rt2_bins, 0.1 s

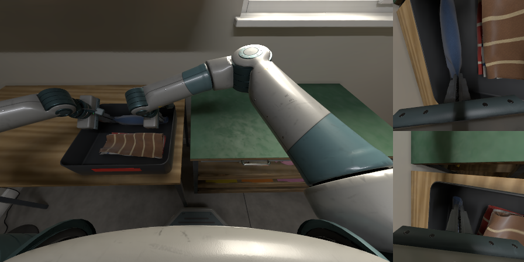R 584 183 58, 50 1 -86, -86 -1 -50, 4. L 579 432 59, 51 1 -86, -86 -2 -51, 4. Base. Head 0 52. Camera 130 3 550, 61 0 -79, 0 -100 0

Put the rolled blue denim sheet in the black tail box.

0 126 128 125 128 128 128 255 126 128 125 128 128 128 255 128 128 128 128 128
